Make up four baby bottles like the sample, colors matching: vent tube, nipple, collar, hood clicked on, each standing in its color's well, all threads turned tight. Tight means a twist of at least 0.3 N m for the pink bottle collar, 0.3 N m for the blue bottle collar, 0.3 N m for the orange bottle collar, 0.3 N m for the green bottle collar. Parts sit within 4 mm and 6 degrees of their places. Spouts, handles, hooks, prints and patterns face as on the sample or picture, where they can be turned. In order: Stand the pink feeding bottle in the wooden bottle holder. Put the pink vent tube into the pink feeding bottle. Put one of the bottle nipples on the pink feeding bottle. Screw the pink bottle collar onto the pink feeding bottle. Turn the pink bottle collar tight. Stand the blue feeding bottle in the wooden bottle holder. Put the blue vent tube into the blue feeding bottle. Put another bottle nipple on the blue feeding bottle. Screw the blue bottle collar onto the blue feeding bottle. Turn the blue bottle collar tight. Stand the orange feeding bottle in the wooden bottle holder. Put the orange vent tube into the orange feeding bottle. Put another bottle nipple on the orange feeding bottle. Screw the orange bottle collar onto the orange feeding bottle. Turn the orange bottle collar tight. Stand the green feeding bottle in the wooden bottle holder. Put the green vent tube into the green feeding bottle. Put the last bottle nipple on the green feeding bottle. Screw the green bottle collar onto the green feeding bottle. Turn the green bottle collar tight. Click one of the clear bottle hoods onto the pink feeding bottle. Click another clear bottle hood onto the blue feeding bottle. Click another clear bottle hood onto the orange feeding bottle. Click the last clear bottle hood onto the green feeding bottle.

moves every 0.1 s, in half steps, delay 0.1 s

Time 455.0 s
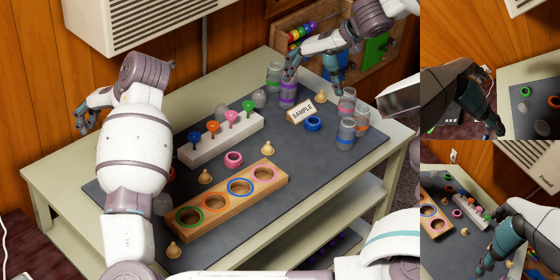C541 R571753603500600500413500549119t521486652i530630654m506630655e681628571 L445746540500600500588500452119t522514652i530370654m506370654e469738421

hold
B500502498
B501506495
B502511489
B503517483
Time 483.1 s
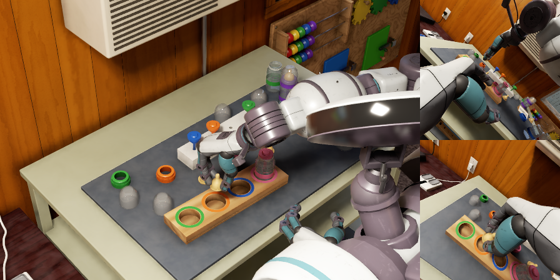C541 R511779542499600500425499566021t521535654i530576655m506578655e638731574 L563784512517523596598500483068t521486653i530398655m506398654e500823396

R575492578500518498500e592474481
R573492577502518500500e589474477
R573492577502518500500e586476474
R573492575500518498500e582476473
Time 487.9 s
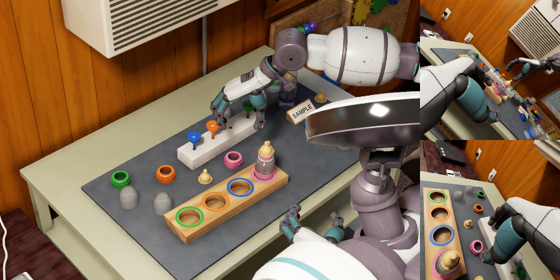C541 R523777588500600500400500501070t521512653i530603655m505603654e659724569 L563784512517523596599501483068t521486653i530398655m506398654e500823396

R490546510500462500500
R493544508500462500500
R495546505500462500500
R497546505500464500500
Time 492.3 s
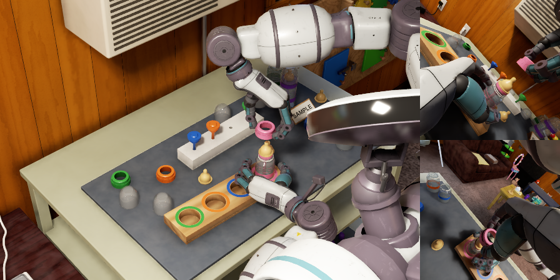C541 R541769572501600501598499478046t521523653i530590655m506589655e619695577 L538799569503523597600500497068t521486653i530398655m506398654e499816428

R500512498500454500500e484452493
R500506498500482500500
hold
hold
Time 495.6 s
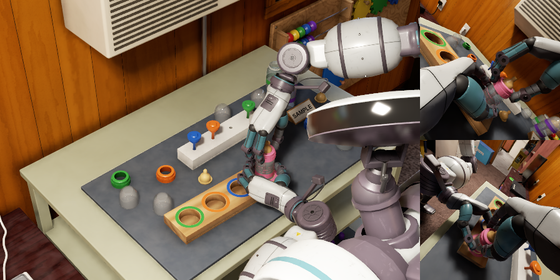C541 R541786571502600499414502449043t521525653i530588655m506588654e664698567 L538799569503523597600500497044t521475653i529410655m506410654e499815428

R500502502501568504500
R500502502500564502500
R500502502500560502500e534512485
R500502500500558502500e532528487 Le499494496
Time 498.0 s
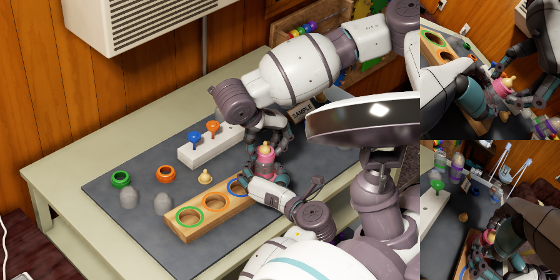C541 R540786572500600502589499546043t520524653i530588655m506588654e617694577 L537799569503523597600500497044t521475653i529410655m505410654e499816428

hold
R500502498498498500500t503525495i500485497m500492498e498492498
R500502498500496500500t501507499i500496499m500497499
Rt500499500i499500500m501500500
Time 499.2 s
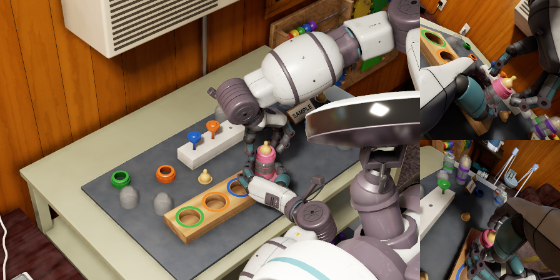C541 R540784572500600501577499563064t521516653i530600655m506600654e620692576 L538799569503523597600500497044t521475653i529410655m506410654e499816428

R500490498500408500500e568480492
R502490498500398500500t500501500e587486488
R502494498500396502500e609494484
R502498498500396502500
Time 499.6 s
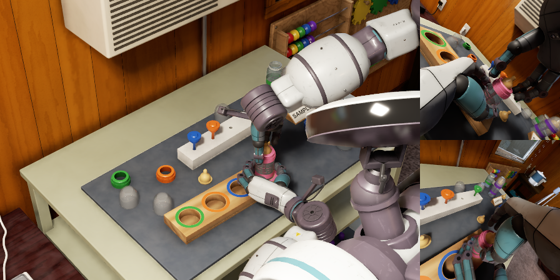C541 R539783572500600500519500598063t521516653i530600655m506600654e636688574 L538799569503523597600500497044t521475653i529410655m506410654e499816428

R504500497500396502500e631516471
R504498499498396502500
R504498499498400502500e626524459
R504500501499408504500
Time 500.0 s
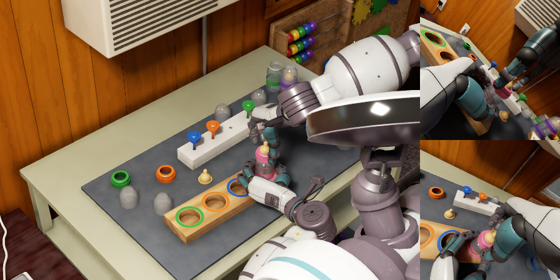C541 R540783571501600500448501586063t521516653i530600655m506600654e661692568 L538799569503523597600500497044t521475653i529410655m506410654e499816428

R502500502499416504500e577516466
R502500502498424502500
R502500502498432502500
R502500500496440501500
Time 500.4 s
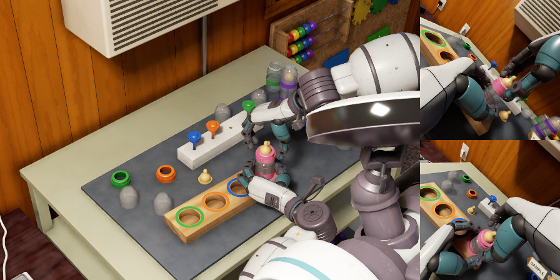C541 R540783571501600501411500545063t521516653i530600655m506600654e672694563 L538799569503523597600500497044t521475653i529410655m506410654e499816428

R502500502496444501500e515516495
R500500502496444501500e510528498 Le502500498
R500502502498444500500e505538503
R500502502498444500500e497540507
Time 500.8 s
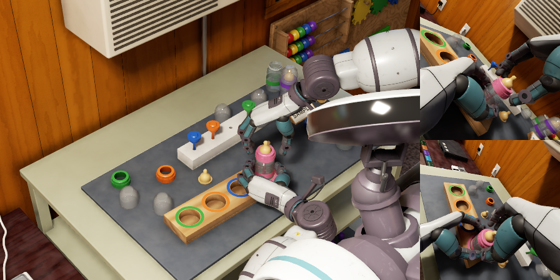C541 R540783570501600500400501506063t521516653i530600655m506600654e674699562 L538799569503523597600500497044t521475653i529410655m506410654e499816428

R500498502496444503500e492534510
R500502500496438501500e478532513 Le498506500
R500500500498432500500
R500500500498426500500
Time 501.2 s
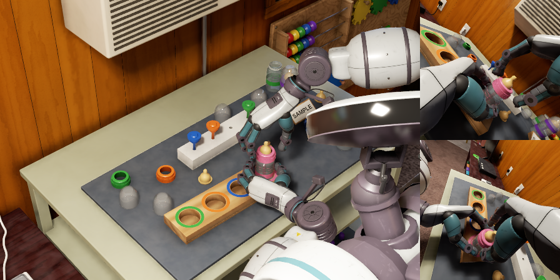C541 R541783571500600500410500456063t521516653i530600655m506600654e670705565 L538799569503523597600500497044t521475653i529410655m506410654e499816428

R500500502498414498500
R500500502500402498500e412502537
R498500502500396498500 Le500500498
R496500503500394498500e389492535
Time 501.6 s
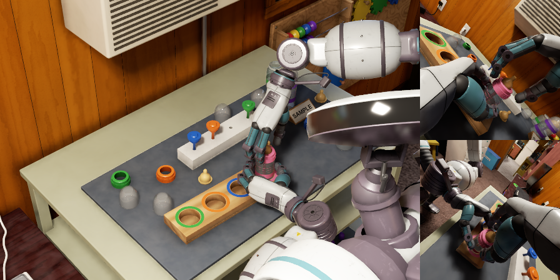C541 R541783571499600500451500413063t521516653i530600655m506600654e655706571 L538799569503523597600500497044t521475653i529410655m506410654e499815428

R498506500499394496500 Le500508500
R496500503499396496500e391488525
R500510502501396496500e396486520
R497504505504398497500e400474512
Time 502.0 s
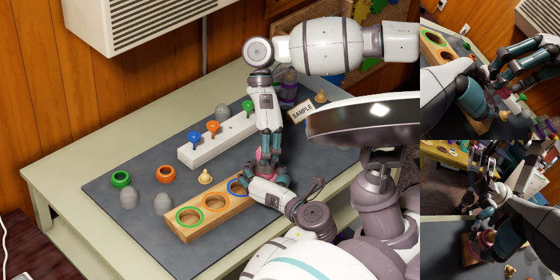C541 R541784572499600499523500403063t521516653i530600655m506600654e634705576 L538799569503523597600500497044t522475653i529410655m506410654e499816428

R498510500503408495500 Le500498498
R496504501501426496500e440490504
R502510500501456496500
hold
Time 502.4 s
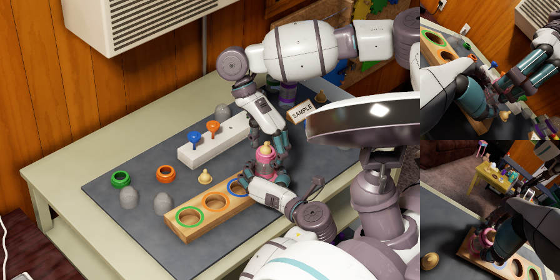C541 R541785572500600499569499427063t521516653i530600655m506600654e622703577 L538799569503523597600500497044t522475653i529410655m506410654e499816428

hold
hold
R500502500t500502500i500498500m500498500
Rt500505500i500495500m500495500
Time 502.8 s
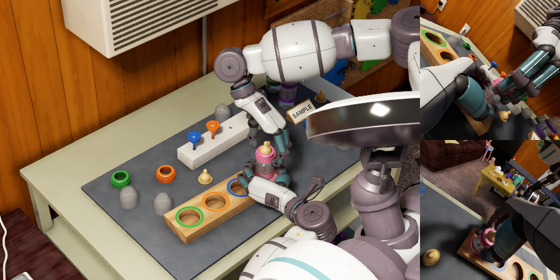C541 R541785572501600500570499428062t521517653i530599655m506599654e622703577 L538799569503523597600500497044t522475653i529410655m506410654e499816428

R500502498i500495500m500495500
Rt500505500i500494500m500495500
Rt500504500i500494500m500495500
Rt500504500i500494500m500495500
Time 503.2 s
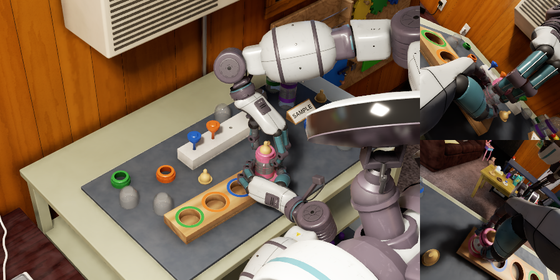C541 R541785572501600500569499428049t522523653i530592655m506592654e622703577 L538799569503523597600500497044t522475653i529410655m506410654e499816428

Rt500504500i500494500m500495500 Lt502468491m501512496
R500502502500504500500t500499500i500499500m500495500
R500502500500528500500t500506499i500495499m500499500
R500504500500556500500t501519496i500487497m500496498e530502498
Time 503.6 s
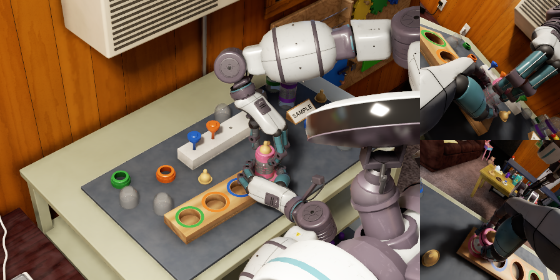C541 R541785572501600500564499423046t522523653i530590655m506589655e623704577 L538799569503523597600500497044t522475653i529410655m506410654e499816428

R502506502500580500500t502531492i500480495m500492497
R502504500500596500500t503533491i499478494m500490497e578510492
R502504500500606500500i499476494m501488497e591508487
R500502500500608502500t504532492
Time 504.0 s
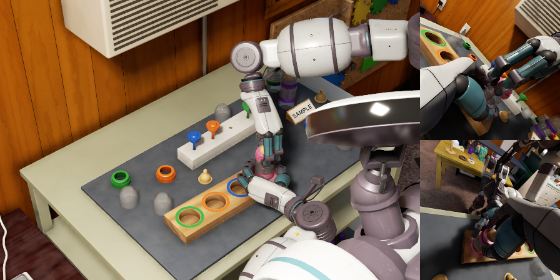C541 R541786571503600500505500400042t521526653i530589655m505589654e636705576 L538799569503523597600500497044t521475653i529410655m506410654e499816428

R498502500500606502500e605504476
R502506500500606502500t504533491 Le500504500
R500502500501604504500
R498502502501602504500
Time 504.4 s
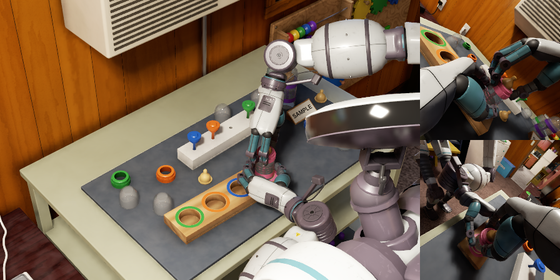C541 R540786571502600500436502423042t522525653i531588655m506588654e657704571 L538799569503523597600500497044t521475653i529410655m506410654e499816428

R500506502499592504500
R500502502501580504500e565496470
R500502502500572502500
R498502500502568502500
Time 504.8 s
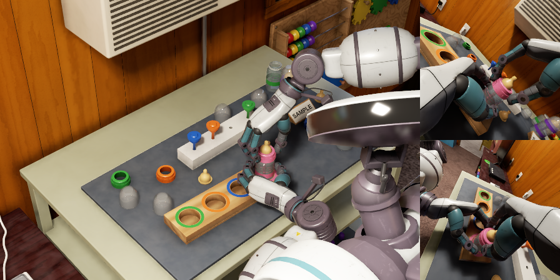C541 R540786571501600499404501473042t522525653i531588655m506588654e670704565 L538799569503523597600500497044t521475653i529410655m506410654e499815428

R500504500502562502500
R500504500502560502500
R500502502500560502500
R498502502500562502500
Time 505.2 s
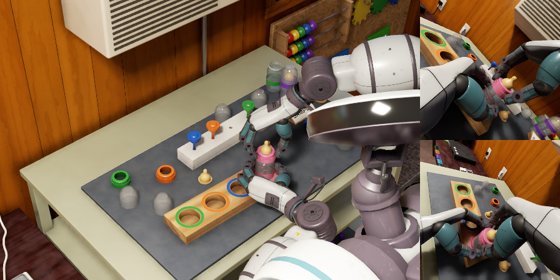C541 R540786571501600499401501517042t522525653i531588655m506588654e675704562 L538799569503523597600500497044t521475653i529410655m506410654e499815428

R498502502502562502500
R498502502502564500500
R498502502502568500500e475498515
R498502502502574500500
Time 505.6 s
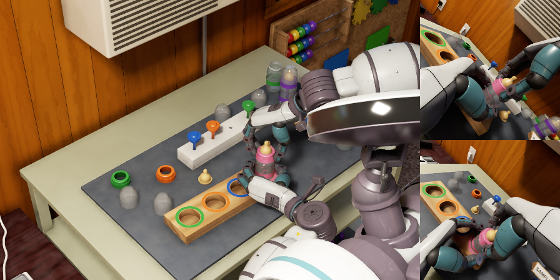C541 R540786571500600498419501559042t522525653i531588655m506588654e673705564 L538799569503523597600500497044t521475653i529410655m506410654e499815428

R498502502502582500500
R496502503502594500500e416496540
R496502503502594500500
R498502502504582497500
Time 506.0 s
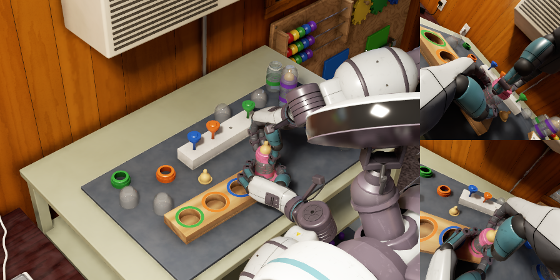C541 R540786571498600499469501595042t521525653i531587655m506588654e659705570 L538799569503523597600500497044t521475653i529410655m506410654e499817429

R498502502504566497500e416496528
R500502502502554498500
R500502502502548498500t508534491i498479494
R502504500501542496500e444500514
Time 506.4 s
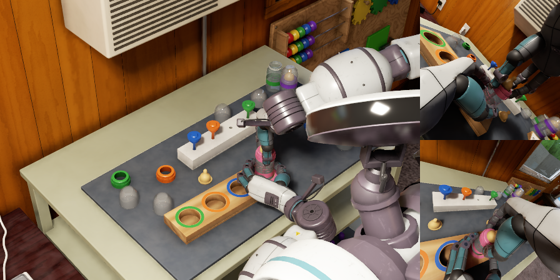C541 R540786572498600500510500599042t518525653i531587655m506588654e645705574 L538799569503523597600500496044t521475653i529410655m506410654e499815428

R500502500501532496500
Rt512534491
Rt515534491m500488496
R504502501500504498500
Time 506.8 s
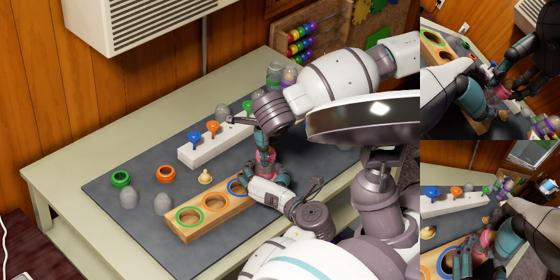C541 R539786572499600501523499597042t514526652i531587655m506589655e640705575 L538799569505523597600500495044t520475653i529410655m506409655e498815428

Lt505469492i500522494
Rt510521496i498487497m500492498 Lt503481496i500513497m500508497
R500502502500502498500t502504500i500498500m500499500 Lt501497500i500502500m500502500
Rt500499500i500501500m500501500 Lt500501500i499500500m500499500
Li499499500
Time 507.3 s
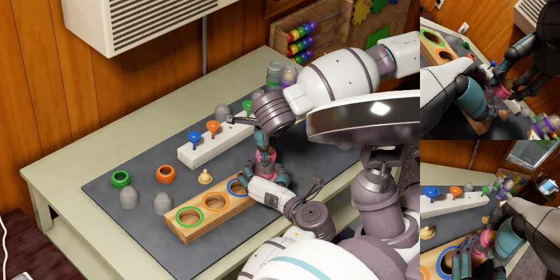C541 R540786572499600501522499597044t514524653i531587655m506590655e640705575 L538799569505523597600500495047t520476653i530409655m506409655e498815428

R502502500500502500500t501500500i500501500m500501500 Lm500499500
Ri500501500m500501500 Lt500500499i500499500m500499500
Rt501497500i500505500m500504500 Lt500503500i500496500m500496500
Rt504494500i499510500m500508500 Lt500507500i501493499m500493499
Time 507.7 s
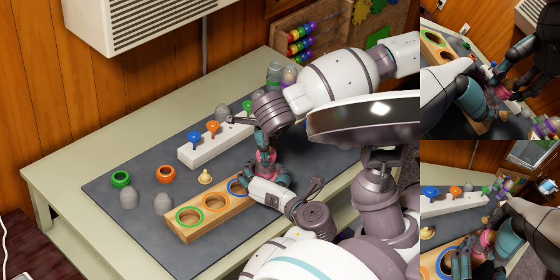C541 R540786572499600501523499597047t514522653i532589655m506591655e640705575 L538799569503523597600500497050t520478652i529408655m506407655e499815428

R502490502t506492500i498513499m500509499 L498498490t501510501i501491500m500491500
R505462503500498500500t505492500i499511499m500510499 L499492464t501507501i500493500m500494500
R516442509500492500500t503492501i499509500m500510500 L497486435t501503500i500496500
R544442524500486500500m500506500e577478478 L493482416e474512442
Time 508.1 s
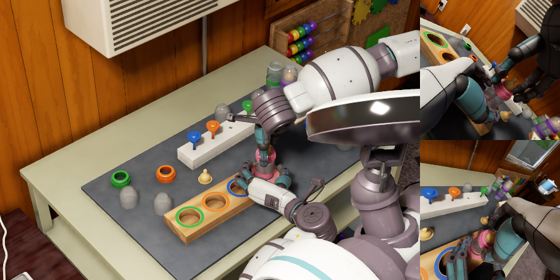C541 R540782573499600501522499597068t520514653i530603654m506603654e643703574 L538798565503523597600500497068t521487653i530398655m506398655e498817423

R570458541500482500500t501497500m500502500e611488465 L487486407e465510432
R584480552500478500500e630504455 L482490404e462508424
R589500555500478500500t501500500e632518446 L478492404e463504418
R591510555500478500500e626526439 L474494403e462500416
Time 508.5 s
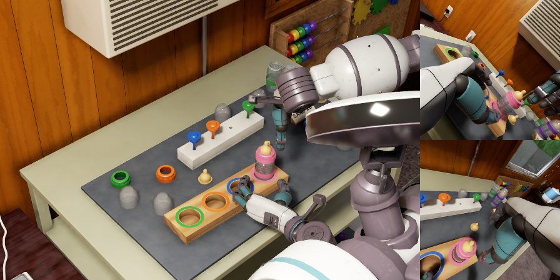C541 R555775581500600501508499600077t521509653i530607655m506607654e668703566 L535795545503523597600500497068t521487653i530398655m506398655e491818407

R589514553500478500500e619528432 L473494408e464494417
R589516553500480500500 L477498419e468492425
R589516555500480500500 L483498440e476492444
R591516555500480500500 L492500469
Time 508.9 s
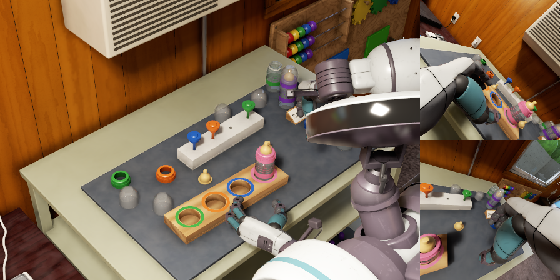C541 R573778592500600500493500600077t521509653i530607655m506607654e691708552 L530794527503523597600500496068t521487653i530398655m506398655e484817392

R591516555500478502500
R589516555500478502500
R584516550500480500500
R574512544502482500500
